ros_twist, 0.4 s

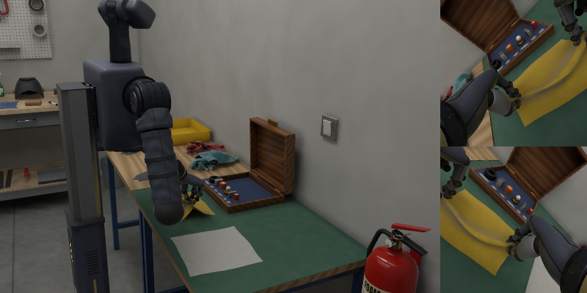R 298 -21 889, 4 0 -100, 99 10 4, 0, tips 15 33 124, 23 46 124, 6 47 125, -10 42 59, -22 41 53. L 305 168 878, 3 -1 -100, -98 18 -3, 3, tips 15 -32 124, 23 -45 124, 6 -53 124, -10 -42 59, -21 -41 54. Camera -332 -1385 1607, 46 83 -31, 88 -48 1

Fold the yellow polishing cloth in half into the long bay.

right_twist: {linear: {x: 0.000, y: 0.000, z: 0.000}, angular: {x: 0.00, y: 0.00, z: 0.00}}
right_gripper: {position: 0.000}
right_thumb: {thumb_x: 0.000, thumb_y: 0.000, thumb_z: 0.000}
right_index: {index_x: 0.000, index_y: 0.000, index_z: 0.000}
right_middle: {middle_x: 0.000, middle_y: 0.000, middle_z: 0.000}
right_ring: {ring_x: 0.000, ring_y: 0.000, ring_z: 0.000}
right_little: {little_x: 0.000, little_y: 0.000, little_z: 0.000}
left_twist: {linear: {x: 0.002, y: 0.002, z: 0.019}, angular: {x: 0.00, y: 0.00, z: 0.00}}
left_gripper: {position: 0.000}
left_thumb: {thumb_x: 0.000, thumb_y: -0.002, thumb_z: -0.001}
left_index: {index_x: 0.000, index_y: 0.000, index_z: 0.000}
left_middle: {middle_x: 0.000, middle_y: 0.003, middle_z: 0.000}
left_ring: {ring_x: 0.000, ring_y: 0.000, ring_z: 0.000}
left_little: {little_x: 0.000, little_y: 0.000, little_z: 0.000}
